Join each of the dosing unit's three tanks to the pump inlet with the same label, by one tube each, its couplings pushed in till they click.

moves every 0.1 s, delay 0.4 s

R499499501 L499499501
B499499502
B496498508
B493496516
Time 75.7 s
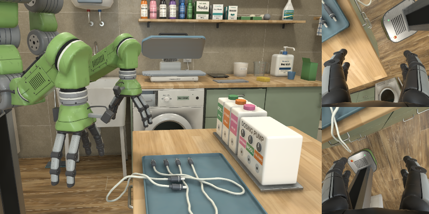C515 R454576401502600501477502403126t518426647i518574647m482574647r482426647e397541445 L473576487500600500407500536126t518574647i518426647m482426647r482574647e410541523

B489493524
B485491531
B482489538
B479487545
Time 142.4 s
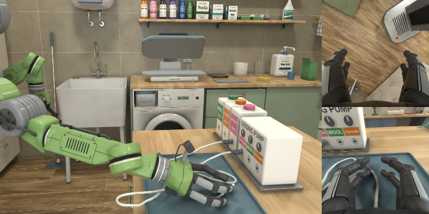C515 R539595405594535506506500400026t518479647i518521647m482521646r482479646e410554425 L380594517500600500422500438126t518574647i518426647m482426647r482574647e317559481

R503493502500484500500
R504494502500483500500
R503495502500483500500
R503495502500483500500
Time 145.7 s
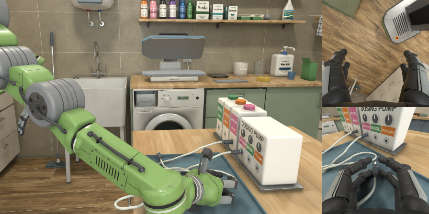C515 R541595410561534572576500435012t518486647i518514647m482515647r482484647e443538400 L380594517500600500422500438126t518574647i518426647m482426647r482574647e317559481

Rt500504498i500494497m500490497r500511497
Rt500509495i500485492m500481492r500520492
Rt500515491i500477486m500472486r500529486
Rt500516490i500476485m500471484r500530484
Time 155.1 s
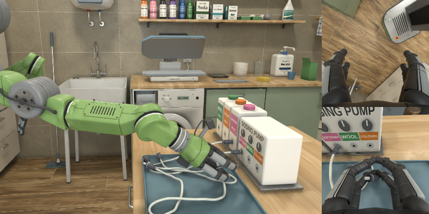C515 R546589418583555510512500401000t518496646i518506647m482505646r482496646e419542427 L380594517500600500422500438126t518574647i518426647m482426647r482574647e317558481

Rt500485500i500510498m500511499r500488499
Rt500468501i500530500m500531501r500469501
Ri500533501m500533501r500466501
Rt500479500i500525501m500525501r500475501
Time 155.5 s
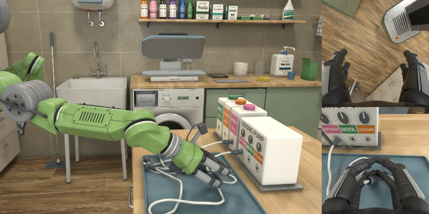C515 R541591415582555514516500401000t518496646i518506647m482505646r482496646e415544425 L380594517500600500422500438126t518574647i518426647m482426647r482574647e317558481

Ri500512500
Rr500496500
hold
R499494499500498499500
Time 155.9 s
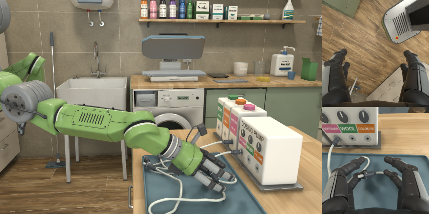C515 R541591415582555514517501401051t518466647i518532647m482533647r482467647e415544425 L380594517500600500422500438126t518574647i518426647m482426647r482574647e317558481

R499488499500495498500t500502500i500498500m500498500r500502500
R498480498501492497500t500505500i500495500m500495500r500505500
R497475498502488496500t500505500
R496481497502484495500t500505500i500495500m500495500r500505500
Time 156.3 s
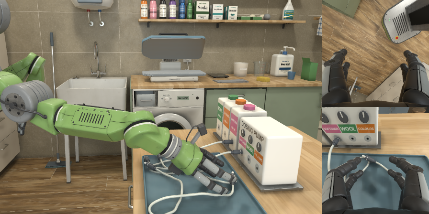C515 R541591415582555514517501401064t518460647i518540647m482539647r482460647e415544425 L380594517500600500422500438126t518574647i518426647m482426647r482574647e317558481

R495491495503482495500t500505499i500493499m500493499r500507499
R494498494504482495500t500502500i500498500m500498500r500501500
R494500494504482495500r500500501
R494502494503482495500m500502500r500499500
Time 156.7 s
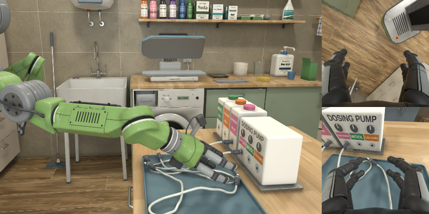C515 R540583414582551527531501405055t518464647i518536647m482535647r482464647e416543423 L380594517500600500422500438126t518574647i518426647m482426647r482574647e317558481

R494502494503482495500
R494502495503483495500
R495501496503485496500
R495500497502489497500
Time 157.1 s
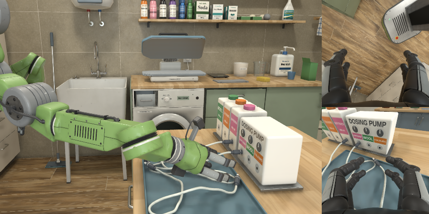C515 R538582413575543550555502416049t518467647i518532647m482532647r482467647e421544416 L380594517500600500422500438126t518574647i518426647m482426647r482574647e317558481

R496499498501493498500
hold
R499498499500499500500
R499499500
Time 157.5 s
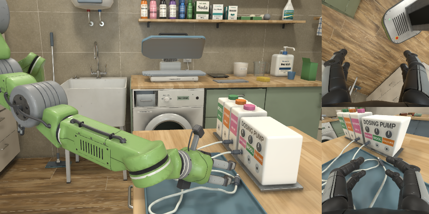C515 R536583412564536568573501432050t518467647i518533647m482533647r482467646e430541407 L380594517500600500422500438126t518574647i518426647m482426647r482574647e317558481

hold
hold
hold
R498499501500497501500t500505500i500495500m500495500r500504500
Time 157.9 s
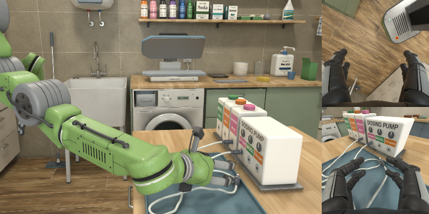C515 R535583411561534571576500435050t518467647i518533647m482533647r482467646e433539405 L380594517500600500422500438126t518574647i518426647m482426647r482574647e317558481

R498498504498495501500
R499497507496491502500t500502499i500497499m500497499r500503500
R498497510495486504500t500508498i500488497m500488497r500512498
R498495513493481505500t500501500i500499500m500499500r500502500
R496495516490477505500i500502501r500499501
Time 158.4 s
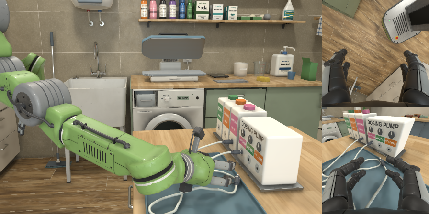C515 R535583412559535572577501436048t518468647i518532647m482532647r482468646e434539404 L380594517500600500422500438126t518574647i518426647m482426647r482574647e317558481

R494494517488475504500
R491494518488475504500
R489494517488476503500r500499500
R488494515488477502500
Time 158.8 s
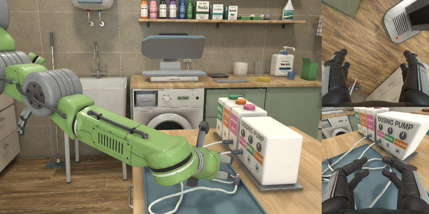C515 R535582416543543580588500453032t518475646i518523645m482524645r482476645e443531401 L380594517500600500422500438126t518574647i518426647m482426647r482574647e317558481

R485494515488476500500
R481494517488475499500e509498519
R477495517488474499500e500514524
R475495517487474498500
